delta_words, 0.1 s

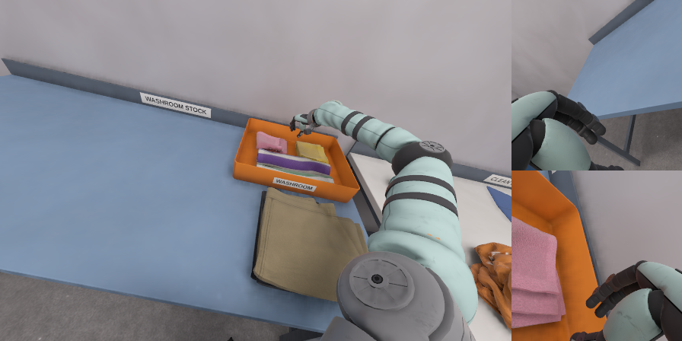R 242 332 674, 11 95 31, -54 -20 82, 28, tips 13 19 105, 18 60 106, 3 60 105. L -537 224 -67, -11 98 14, 61 18 -77, 36, tips 13 -15 105, 17 -63 105, 3 -63 105. Base. Head -40 29. Camera 1238, 12 65 75, 98 -19 0

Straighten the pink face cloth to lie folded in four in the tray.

R left 17 down 7 away 15 tipaway 1 ccw 6 tipright 2 open 1t500500501i500501500m500500500 L right 0 tipaway 0 open 1t500500501i500500500m500500500 B500500500 E500500
